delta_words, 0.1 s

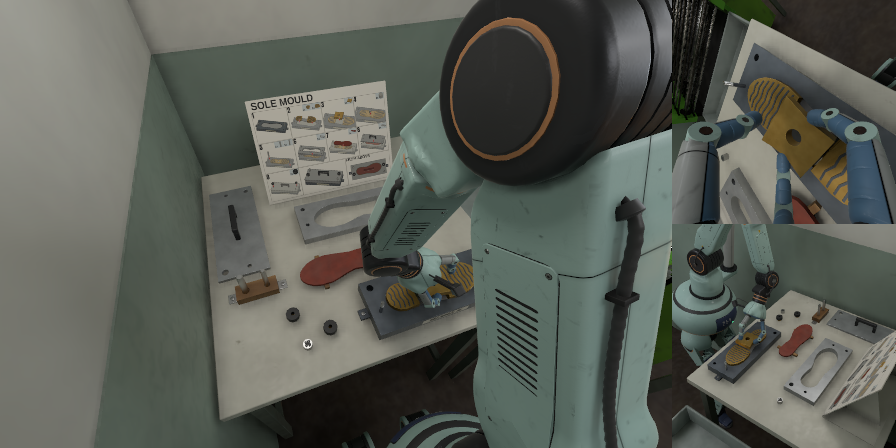R 225 596 343, 59 77 23, -74 63 -23, 60, tips 0 -36 147, 34 19 147, -34 19 147. Base. Head -19 50. Camera 1526, 0 76 65, 100 0 0

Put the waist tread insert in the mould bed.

R left 3 down 7 cw 1 tipright 1 close 14t500500500i475495492m525496493
